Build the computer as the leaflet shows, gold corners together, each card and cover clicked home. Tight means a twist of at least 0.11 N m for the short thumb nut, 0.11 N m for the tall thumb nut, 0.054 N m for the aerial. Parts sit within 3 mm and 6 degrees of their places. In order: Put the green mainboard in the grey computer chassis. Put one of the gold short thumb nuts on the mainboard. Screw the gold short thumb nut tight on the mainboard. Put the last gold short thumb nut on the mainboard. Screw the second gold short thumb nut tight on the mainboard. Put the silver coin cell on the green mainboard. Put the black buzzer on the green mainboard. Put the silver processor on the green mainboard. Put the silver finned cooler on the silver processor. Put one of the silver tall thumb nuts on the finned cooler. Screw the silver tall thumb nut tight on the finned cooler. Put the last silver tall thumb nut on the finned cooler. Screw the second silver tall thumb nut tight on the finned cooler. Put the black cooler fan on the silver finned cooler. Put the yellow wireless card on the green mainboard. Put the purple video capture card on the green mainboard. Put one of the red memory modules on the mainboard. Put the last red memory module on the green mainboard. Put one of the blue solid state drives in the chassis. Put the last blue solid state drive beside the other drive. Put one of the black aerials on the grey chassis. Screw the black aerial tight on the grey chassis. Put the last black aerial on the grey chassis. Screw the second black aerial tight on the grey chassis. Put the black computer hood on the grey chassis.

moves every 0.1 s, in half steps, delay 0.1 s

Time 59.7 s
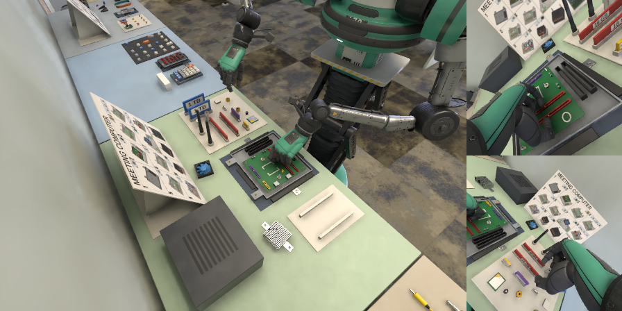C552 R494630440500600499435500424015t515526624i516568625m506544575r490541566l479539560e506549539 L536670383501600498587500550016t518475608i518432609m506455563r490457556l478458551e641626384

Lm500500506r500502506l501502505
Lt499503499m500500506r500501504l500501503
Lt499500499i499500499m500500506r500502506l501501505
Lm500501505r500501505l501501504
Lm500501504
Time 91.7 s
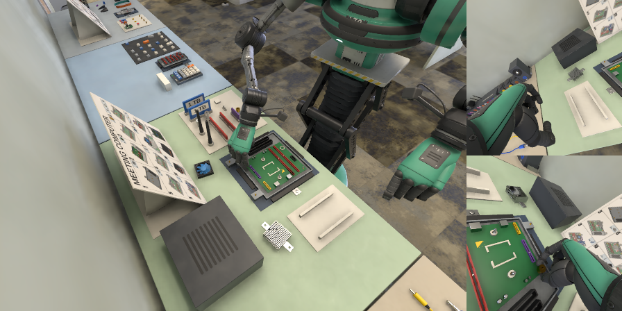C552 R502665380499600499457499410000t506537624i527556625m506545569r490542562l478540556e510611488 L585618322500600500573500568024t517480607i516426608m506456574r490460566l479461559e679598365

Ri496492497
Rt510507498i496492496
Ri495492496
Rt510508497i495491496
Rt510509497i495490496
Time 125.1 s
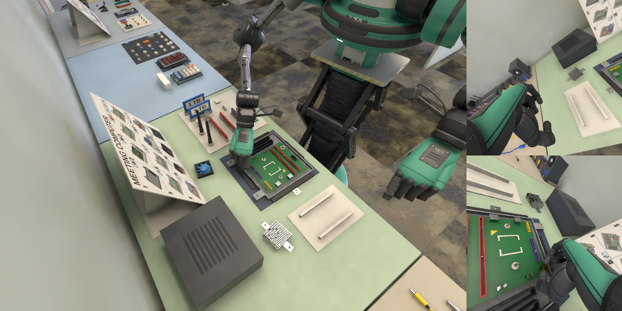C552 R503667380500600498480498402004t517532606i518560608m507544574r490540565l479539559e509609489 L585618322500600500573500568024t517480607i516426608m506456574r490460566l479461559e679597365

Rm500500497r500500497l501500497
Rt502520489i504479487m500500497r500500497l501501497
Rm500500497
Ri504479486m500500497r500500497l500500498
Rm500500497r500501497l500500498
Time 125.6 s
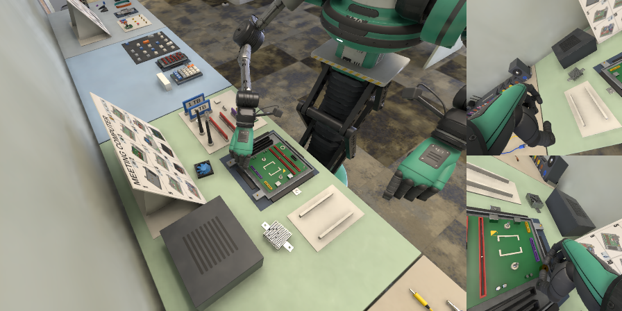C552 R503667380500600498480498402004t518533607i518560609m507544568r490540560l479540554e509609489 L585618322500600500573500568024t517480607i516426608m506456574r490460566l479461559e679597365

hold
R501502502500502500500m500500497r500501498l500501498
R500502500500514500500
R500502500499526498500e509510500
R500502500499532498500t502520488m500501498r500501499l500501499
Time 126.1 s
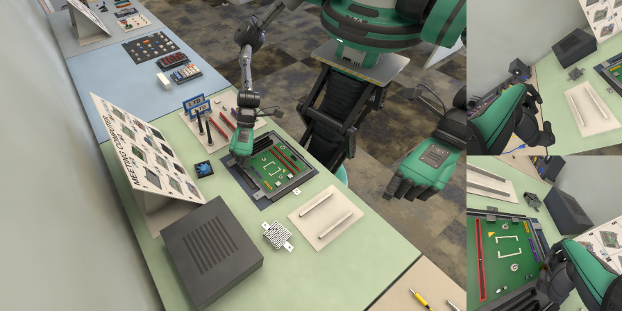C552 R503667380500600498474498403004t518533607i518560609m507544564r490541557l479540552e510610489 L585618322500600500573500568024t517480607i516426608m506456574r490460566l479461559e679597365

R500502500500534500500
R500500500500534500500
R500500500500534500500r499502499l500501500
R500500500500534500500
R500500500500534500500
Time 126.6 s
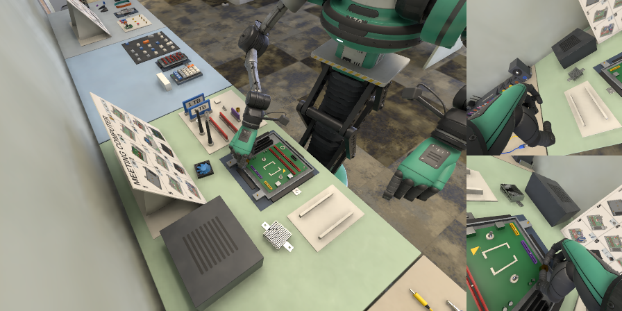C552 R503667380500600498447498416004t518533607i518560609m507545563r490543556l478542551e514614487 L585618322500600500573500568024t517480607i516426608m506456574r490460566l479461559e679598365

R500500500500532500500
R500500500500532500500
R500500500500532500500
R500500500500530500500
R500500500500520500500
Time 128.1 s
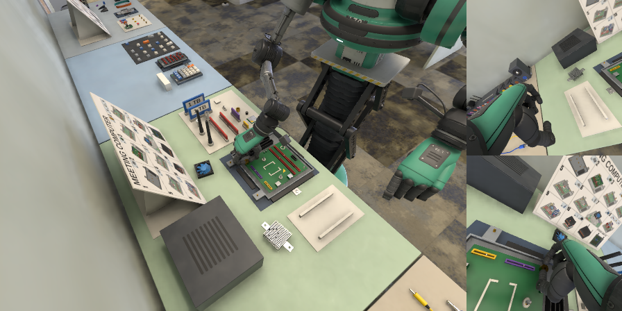C552 R503667380500600498405499469004t518533607i518559609m507545563r490543556l478542551e526621475 L585618322500600500573500568024t517480607i516426608m506456574r490460566l479461559e679598365

hold
R500500500499510498500
R500500500499522498500
R500500500500528500500
R501500497500528500500
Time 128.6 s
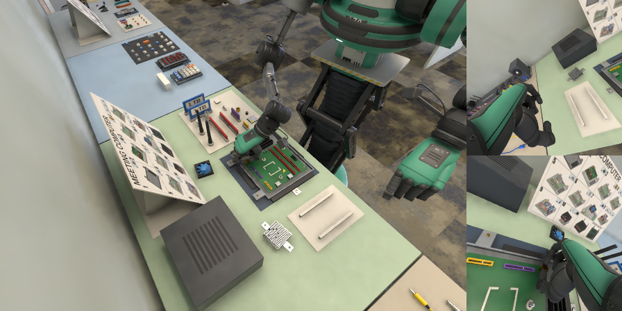C552 R503667380501600498402500480004t518533607i518559609m507545563r490543556l478542551e528621473 L585618322500600500573500568024t517480607i516426608m506456574r490460566l479461559e679598365

R501500497500528500500e512496473
R499500498500528500500
R500500500500518500500
hold
hold
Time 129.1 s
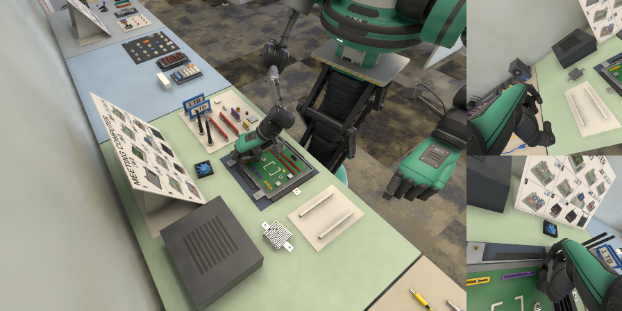C552 R503667380500600498400500501004t517533607i518559609m507545563r490543556l478542551e531621467 L585618322500600500573500568024t517480607i516426608m506456574r490460566l479461559e679597365

hold
Rt501511495i502488494
Rt499500500i500499500
Rt500499500i500501500
Rt500498500i500502500
Rt500497500i500503499
R500500500t500496501i500503500
Rt500494501i499507500m500499504r500498504l501498502
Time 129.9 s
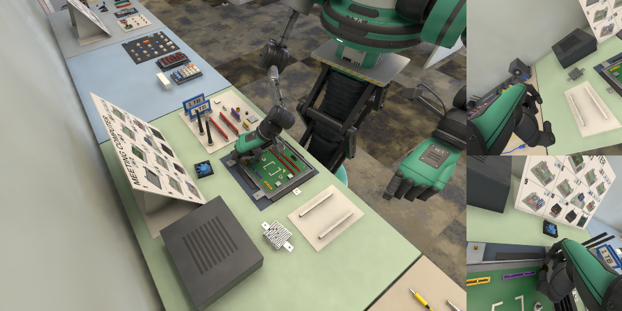C552 R503667380500600498400500501007t517531607i518562609m507545563r490543556l478542551e532621467 L585618322500600500573500568024t517480607i516426608m506456574r490460566l479461559e679597365

Rt500497499i499505499m500498507r500499503l500499503
Rm500498507r500498507l501498505
Rm499500506l500499504
Rm499501505r500500504
Rr500500502l500500502
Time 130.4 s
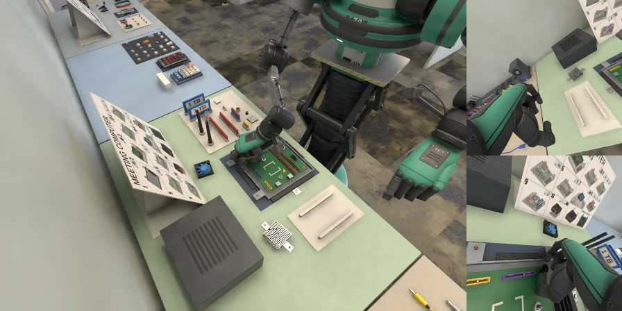C552 R503667380500600498400500501014t517526606i517568608m507543571r490541562l478540556e532621467 L585618322500600500573500568024t517480607i516426608m506456574r490460566l479461559e679597365

Rr500500502
Rl501500502
Rr500500502
R500500500500492500500
R500500500500478500500l500499501
R500498500500466500500
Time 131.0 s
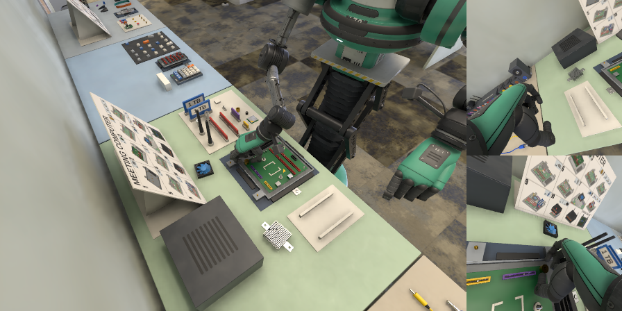C552 R503667380500600498400500499014t517526606i517568608m506543574r490541566l479540559e531621467 L585618322500600500573500568024t517480607i516426608m506456574r490460566l479461559e679597365

R500498500500462500500
R500498500500462500500
R500498500500462500500
R500498500500462500500
R500500500498462501500e472492530
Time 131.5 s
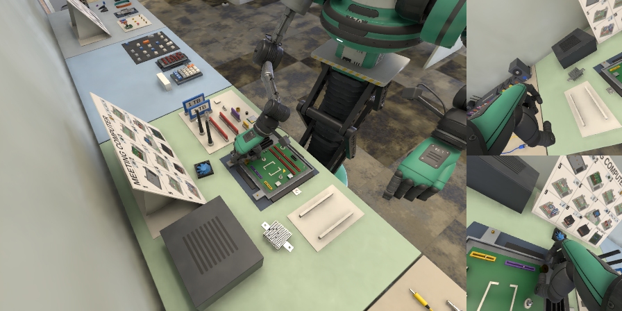C552 R503667380500600499406500467014t517526606i517568608m506543574r490541566l478539560e526621475 L585618322500600500573500568024t517480607i516426608m506456574r490460566l479461559e679597365

R500500500498462501500
R498498501500462500500
R500498500500462500500
R501498502500462500500
R501498502500462500500
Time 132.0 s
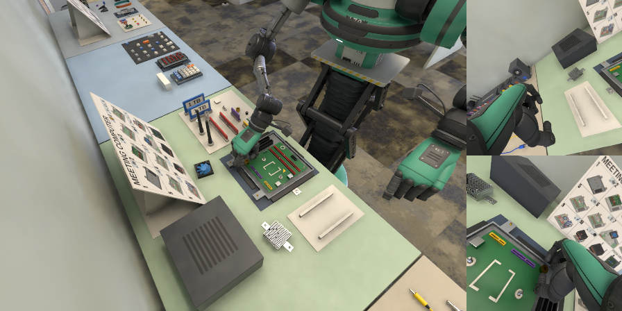C552 R503667380500600499423499437014t517526606i517568608m506543574r490541566l478539560e520618482 L585618322500600500573500568024t517480607i516426608m506456574r490460566l479461559e679598365

R500498500498462501500
R500500500498462501500
R500500500500462500500
R500498500499464498500
R500498500499464498500
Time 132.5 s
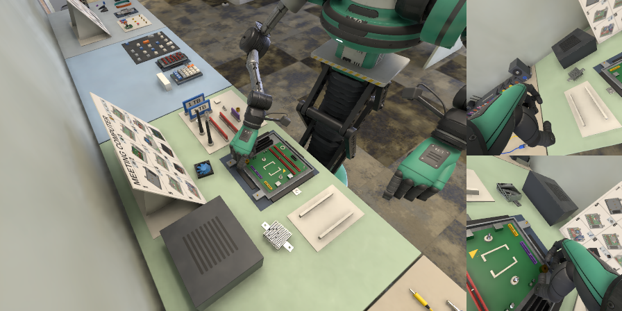C552 R503667380500600498449498414014t517526606i517568608m506543574r490541566l478539560e514615487 L585618322500600500573500568024t517480607i516426608m506456574r490460566l479461559e679598365

R498498501500462500500
R500500500500462500500
R500500500500470500500
hold
R498500501500496500500
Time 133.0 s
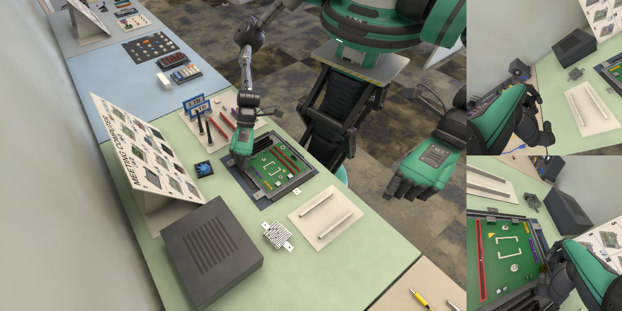C552 R503666379500600498478498402014t517526606i517568608m506543574r490541566l478539560e509610489 L585618322500600500573500568024t517480607i516426608m506456574r490460566l479461559e679598365

R501500502
hold
hold
hold
R500504500
R500506500501502502500
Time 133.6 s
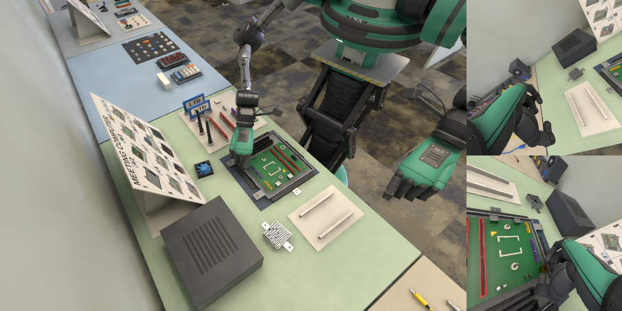C552 R503666380500600498480498402014t517526606i517568608m506543574r490541566l478539560e509610489 L585618322500600500573500568024t517480607i516426608m506456574r490460566l479461559e679598365

hold
hold
hold
R500500500t500505500i500495500
hold
Ri500495500
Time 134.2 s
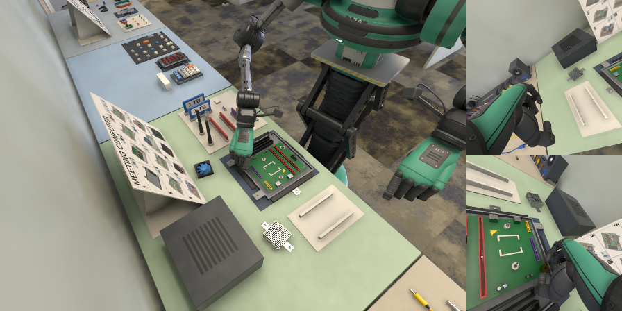C552 R503667380500600499479499402013t517527606i517567608m506543574r490541566l478539560e509610488 L585618322500600500573500568024t517480607i516426608m506456574r490460566l479461559e679598365

Ri501495500
Rt500501500i501495500
Rt500496500i501495500
Rt500498500i500499500
Rt501505498i501494497m500500499r500500498l501501499
Rt501513495i502489493m500500497r500500497l501500497
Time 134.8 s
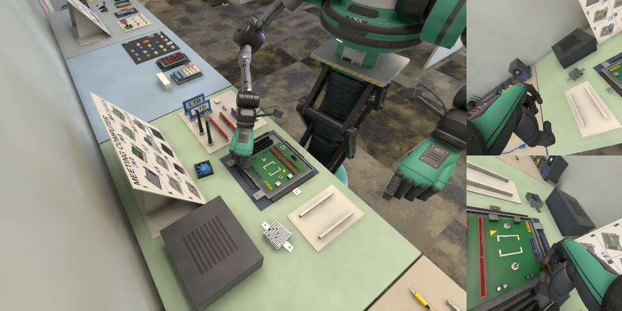C552 R503667379500600499479499402008t517529606i518560609m506543574r490541566l478539560e509610488 L585618322500600500573500568024t517480607i516426608m506456574r490460566l479461559e679598365

Rt502518491i503484489r500500497l501500497
Rm500500497r500500497l501500497
Rt501511494i502487492m500500497r500500497l501501497
Rt500507496i501491494m501500497r500500497
Rm501500497r500500497l500500498
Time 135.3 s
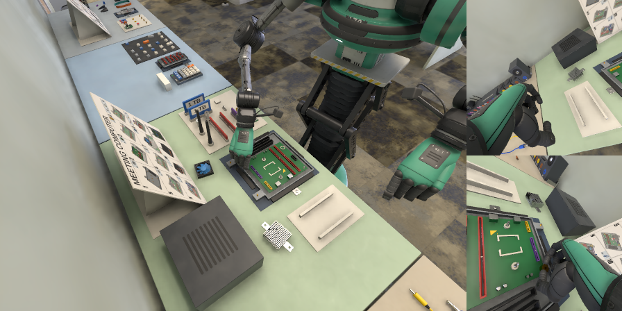C552 R503667380500600499479499402004t518532606i519560609m506544570r490541562l479539556e509610488 L585618322500600500573500568024t517480607i516426608m506456574r490460566l479461559e679598365

Ri502490494m500500497r500501497l500500498
Rm500500497l500500498
Rt500506497m500500497r500501497l500501498
hold
hold
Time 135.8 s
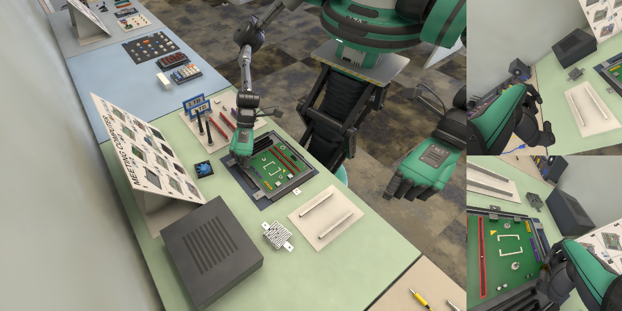C552 R503667380500600499479499402004t518532606i518560608m507544565r490541558l479540552e509610488 L585618322500600500573500568024t517480607i516426608m506456574r490460566l479461559e679598365

R500498500497514499500m500501499r500501499l500501499
R500498500497526499500e509508500
R500498500500532500500
R500498500500534500500t499506497r499501499
R500498500500534500500
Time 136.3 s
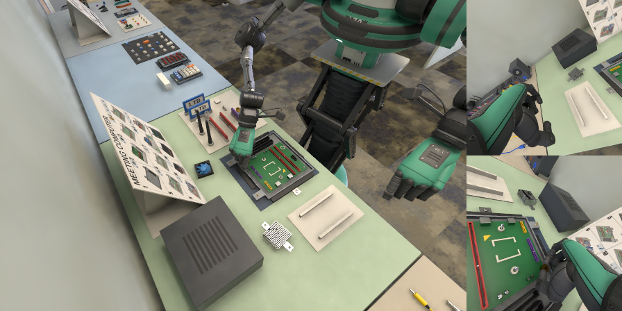C552 R503667380500600498465498406005t518532606i518560609m507545563r490542556l478541551e511611488 L585618322500600500573500568024t517480607i516426608m506456574r490460566l479461559e679597365

R500498500500534500500t500509496i503488493
R500498500500532500500t499506497i502490494
R500498500500532500500t500507496i502489493
R500498500500532500500
R500498500500532500500i501490494
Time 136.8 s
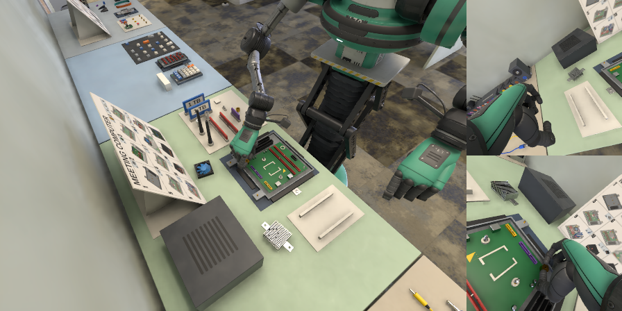C552 R503667380500600498439498421005t517532606i519560609m507545563r490543556l478541551e516616486 L585618322500600500573500568024t517480607i516426608m506456574r490460566l479461559e679597365

R500498500500532500500
R500498500500532500500
R500498500500520500500
Ri502489493
Ri502490494
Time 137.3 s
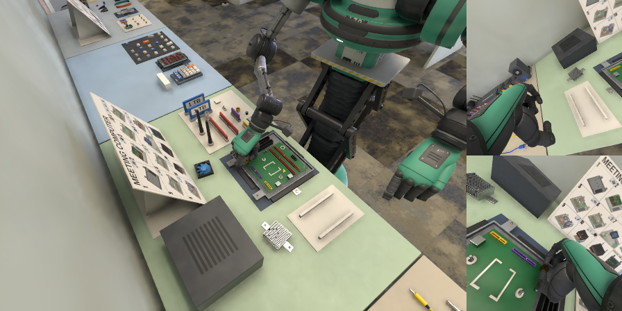C552 R503667380500600498420499439005t518532606i518560609m507545563r490543556l478541551e521619482 L585618322500600500573500568024t517480607i516426608m506456574r490460566l479461559e679597365

R500498500500500500500
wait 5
R500496500
hold
hold
R500496500500512500500
R500496500500526500500t500509495i503488492e510504482
R500496500500532500500t500511494i503486491
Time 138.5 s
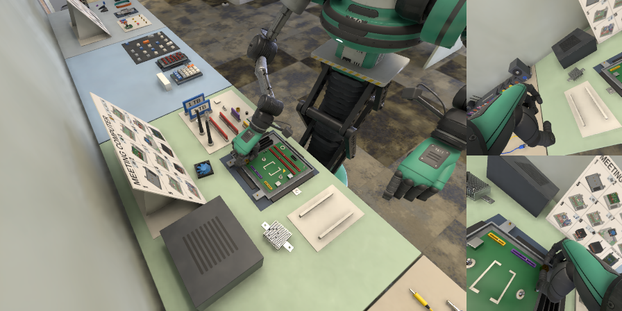C552 R503667380500600498417499444005t518532606i518560609m507545563r490543556l478541551e522620481 L585618322500600500573500568024t517480607i516426608m506456574r490460566l479461559e679598365

R500496500500532500500t500513493i503484490
R500496500500532500500t501515491i503483488
R500496500500530500500t502517490i504481487
R500496500500520500500t502518489i505480485
Rt502520488i505478485
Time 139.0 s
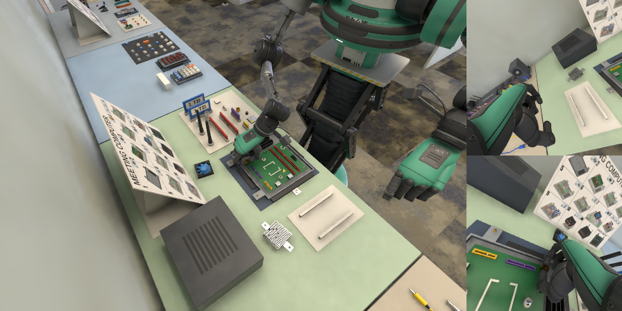C552 R503667380500600498405499469005t517532607i518560609m507545563r490543556l478541551e526621475 L585618322500600500573500568024t517480607i516426608m506456574r490460566l479461559e679598365

hold
hold
Rt501517490i504481487m500501499
Rt500512493i503485490m500501498r500501499l500501499
R500498500500502500500t499510495i502488493
R500498500499512498500t500511494i502487492m499500500
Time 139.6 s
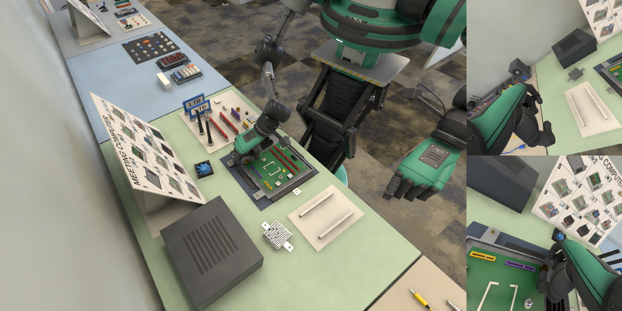C552 R503667380499600498404499470005t518532607i519559609m507545562r490543555l478542550e527621474 L585618322500600500573500568024t517480607i516426608m506456574r490460566l479461559e679598365

R500498500499522498500t500510494i502488492m500500501l500500501
R500498500500528500500r500500501
R502498499500528500500t501511494i501487492
R502498499500530500500t501513493i500486491
R500498500502528499500t503515492i501484490
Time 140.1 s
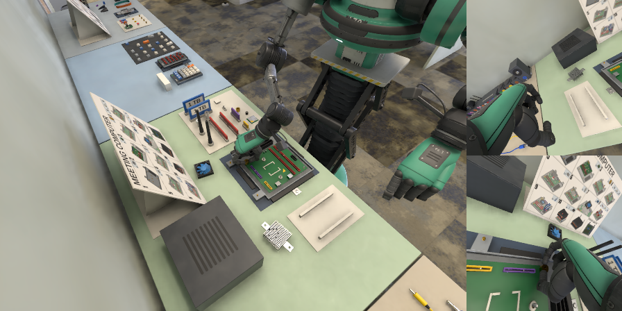C552 R503667380500600498401499488005t516532607i520559609m507546562r490544556l477542551e530622470 L585618322500600500573500568024t517480607i516426608m506456574r490460566l479461559e679598365

R501498502502518499500t503515491i503483489
R501498502500506500500t503516490i503482488
hold
Rt503518489i504481487
Rt502514492i503485490r500500499
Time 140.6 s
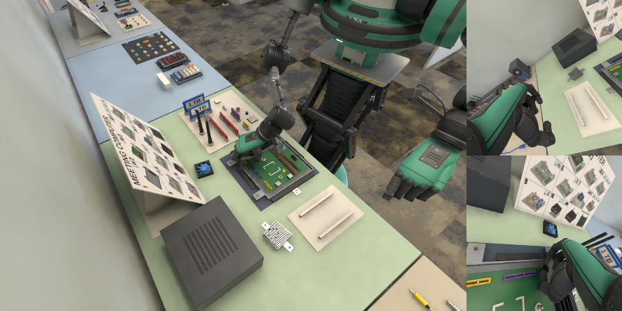C552 R503667380500600498400500501005t517532607i518559609m507546562r490544556l477542551e533621466 L585618322500600500573500568024t517480607i516426608m506456574r490460566l479461559e679598365

Rt501510495i502488493
Rt500507496i502491495
Rt500503499i501497499r500500501
Rt500499500i500501500
Rt500498500
Rt500498500i500502500
Rt500497500i500503500
Rt499495500i499507499m500499502r500499501l500499501
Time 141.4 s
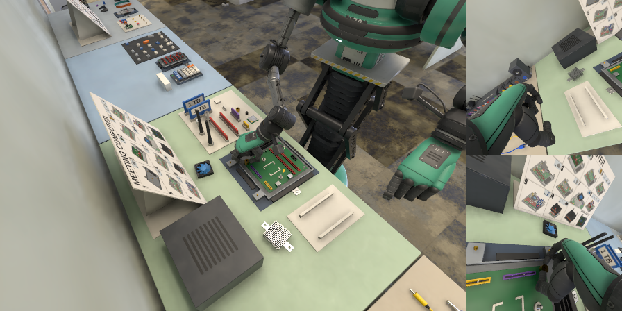C552 R503667380500600498400500501008t517530607i518561610m507546562r490543556l477542551e533621466 L585618322500600500573500568024t517480607i516426608m506456574r490460566l479461559e679598365

Rm500498506r500498504l501498504
Ri499504499m500498507r500500504l501499503
Ri500501499m500499507r500500504l501498505
Rt500501499m500500506r500500504l500500503
Rt501501499r500499502l500500503
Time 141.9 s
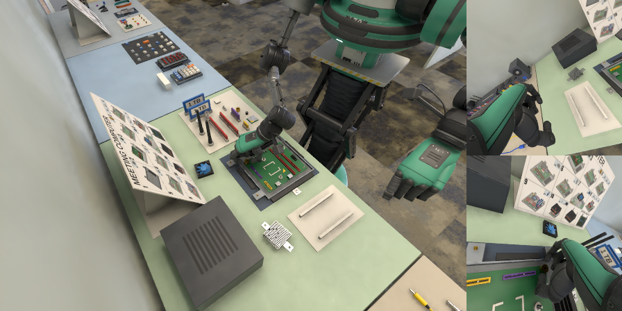C552 R503667380500600498400500501015t517525607i517568608m507543570r490543561l478540555e533621466 L585618322500600500573500568024t517480607i516426608m506456574r490460566l479461559e679598365

Rr500500502l500500502
Rr500500502
Rm500500501
R500500500500498500500r500499501l501500501
R500498500500484500500r500499501
R500498500500470500500l501499501e477498526
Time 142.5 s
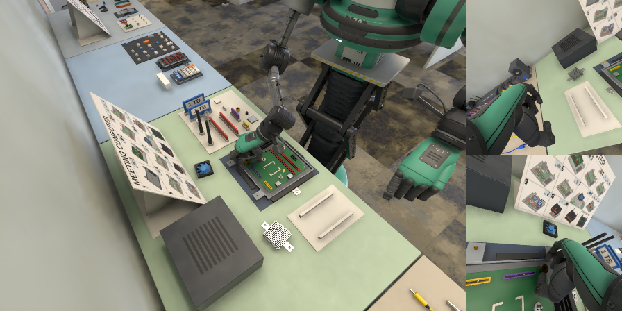C552 R503667380500600498400500500014t517527606i517568608m507543574r490541565l478540559e532621467 L585618322500600500573500568024t517480607i516426608m506456574r490460566l479461559e679598365

R500498500500464500500r500499501
R500498500500462500500
R501500502500462500500
R500500500498462501500
R500500500498462501500
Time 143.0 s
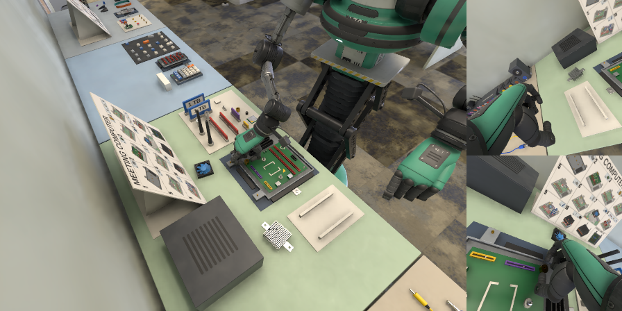C552 R503667380500600499405499467014t517527606i517568608m507543574r490540566l479539560e527621474 L585618322500600500573500568024t517480607i516426608m506456574r490460566l479461559e679598365

R500498500500462500500
R500498500500462500500
R500498500500462500500
R501500502500462500500
R500498500500462500500
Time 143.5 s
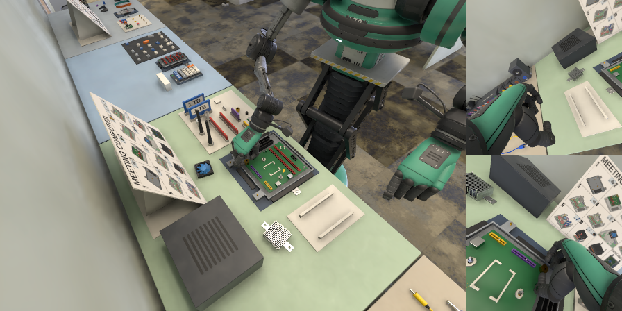C552 R503667380500600499422499437014t517527606i517568608m507543574r490540566l479539560e521619482 L585618322500600500573500568024t517480607i516426608m506456574r490460566l479461559e679598365

R500498500498462501500e472482521
R500498500498462501500
R500500500500462500500
R500500500500462500500
R498500501500464500500
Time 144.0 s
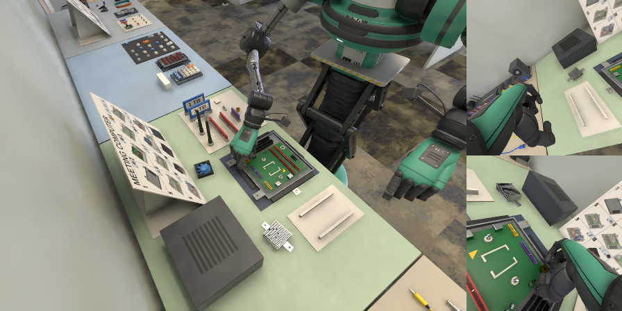C552 R503666379499600498448498414014t517527606i517568608m507543574r490540566l479539560e515615487 L585618322500600500573500568024t517480607i516426608m506456574r490460566l479461559e679597365

R500500500500464500500
R500498500500462500500
R501500502500464500500
R498498501500478500500
hold
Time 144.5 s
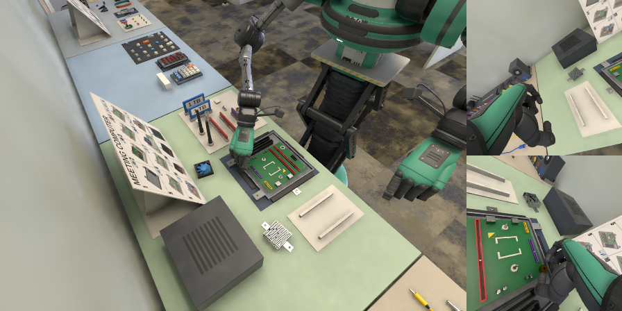C552 R503666380499600498478498402014t517527606i517568608m507543574r490540566l479539560e510610489 L585618322500600500573500568024t517480607i516426608m506456574r490460566l479461559e679597365

hold
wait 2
R501504502499500498500
R499508503
hold
hold
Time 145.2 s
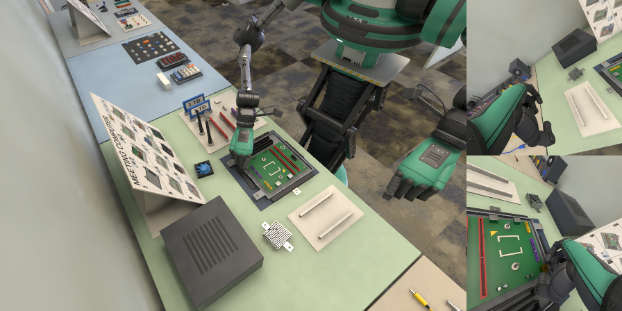C552 R503667380500600498479498402014t517527606i517568608m507543574r490540566l479539560e509610489 L585618322500600500573500568024t517480607i516426608m506456574r490460566l479461559e679597365

hold
Rt500505500i501495500
hold
Ri500495500
Ri500495500
Rt500501500i500495500
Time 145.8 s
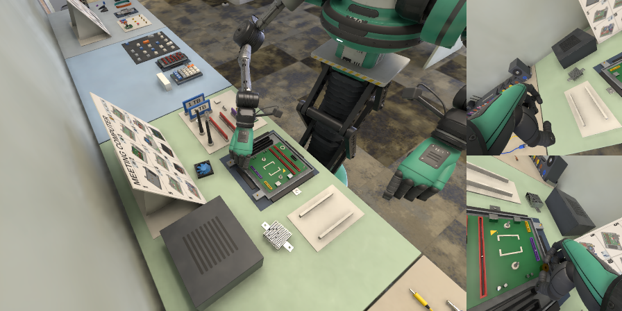C552 R503667380500600498479498402007t518531606i518563608m507543574r490540566l479539560e509610489 L585618322500600500573500568024t517480607i516426608m506456574r490460566l479461559e679597365

Rt500499500i500499499
Rt500504498i501494497m500500499r500500499l500500499
Rt501511494i502489493m500500497r500500497l500500497
Rt502516492i504484490l501500497
Rt502515492m500500497r500500497
Rt501510495i502488493m500500497r500500497l501501497
Rt501506497i502491496m500500497
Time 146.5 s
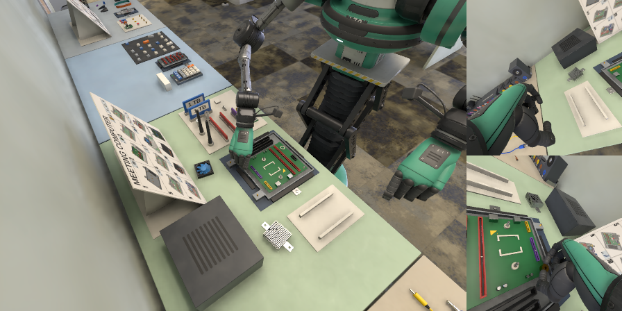C552 R503667380500600498479498402005t518532606i518561608m507543571r490540563l479539557e509610489 L585618322500600500573500568024t517480607i516426608m506456574r490460566l479461559e679597365

Rm500500497r500500497l500500498
Ri502491495m500500497r500501497l500500498
hold
Rm500500497r500501497l500501498
hold
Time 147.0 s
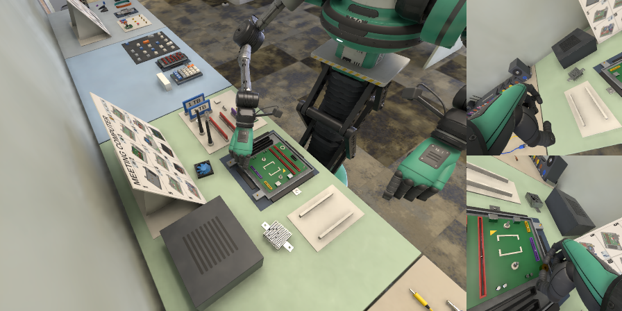C552 R503667380500600498479498402005t518532606i518561608m507544566r490541558l479540553e509610489 L585618322500600500573500568024t517480607i516426608m506456574r490460566l479461559e679597365

R500500500500506500500
R500500500500520500500m500501498r499501499l500501499
R500500500500530500500
R502500499500532500500
R502498499500532500500t501508496i502489494r500501499
R500498500499534498500t501510494i502488492l500501500
